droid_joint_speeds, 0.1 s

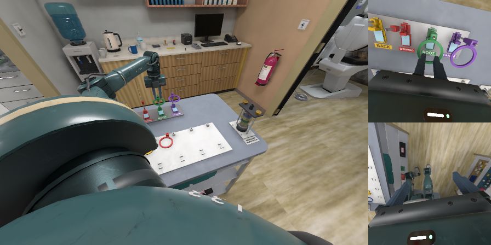R joints 133 56 -105 118 -59 98 -119, 351 -224 359, 0 0 -100, 0 -100 0, 110. L joints 45 74 -33 64 -106 96 45, 411 629 149, 0 0 -100, 88 -47 0, 20. Torso joints 434. Base. Head 46 44. Camera 86 60 546, 50 52 -69, 72 -69 0

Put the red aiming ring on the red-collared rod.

[0.00, -0.01, 0.00, 0.00, 0.00, 0.00, 0.01, 0.00, -0.98, 0.70, -0.06, 1.24, 0.77, -0.83, 0.39, 0.82, 0.000, 0.000, 0.000, 0.00, 0.00, 0.00]
